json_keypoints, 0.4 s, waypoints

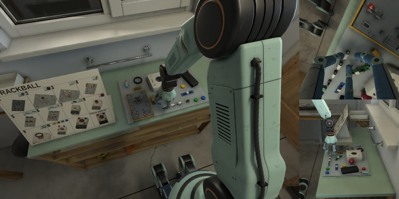R 398 -9 41, -1 0 -100, 100 -1 -1, 32, tips 0 -24 147, 21 12 147, -21 12 146. Base. Head -17 57. Camera 46 189 698, 52 -16 -84, -30 -95 0
{"arm": {"points": [399.3, -8.7, 160.7, 372.4, -8.4, 40.9, 424.2, -8.7, 40.5], "thumb": [0.0, -23.6, 147.0], "index": [20.9, 12.2, 146.7], "middle": [-21.0, 11.7, 146.3]}, "base": [0.0, 0.0, 0.000], "head": [-0.301, 0.999]}

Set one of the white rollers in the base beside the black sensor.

{"arm": {"points": [399.6, -10.2, 144.5, 372.7, -9.9, 24.7, 424.5, -10.2, 24.3], "thumb": [0.0, -23.7, 147.0], "index": [20.9, 12.3, 146.6], "middle": [-21.2, 11.7, 146.2]}, "base": [0.1, 0.0, 0.000]}
